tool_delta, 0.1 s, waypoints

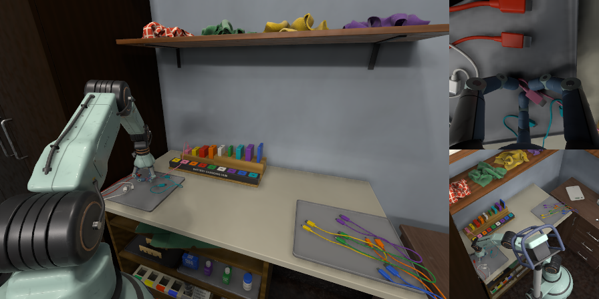R -386 547 874, 0 100 -1, 93 0 38, 18, tips 0 -18 133, 14 8 133, -14 7 132. Base. Camera 551, 0 40 92, 100 0 0

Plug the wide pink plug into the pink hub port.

R500501495500500499484t500505497i493496496m506497498 B500500500
